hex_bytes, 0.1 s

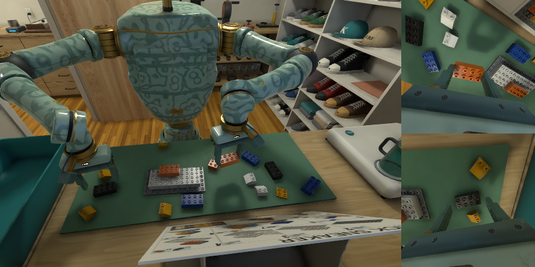R -295 468 325, 0 100 0, -95 0 -31, 77. L 89 431 389, 0 100 0, -94 0 -35, 62. Base. Camera 1366, 0 65 76, 100 0 0

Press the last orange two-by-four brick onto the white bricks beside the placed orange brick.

8008008008008008004C17EC92F7FF7FD80686C860800800800
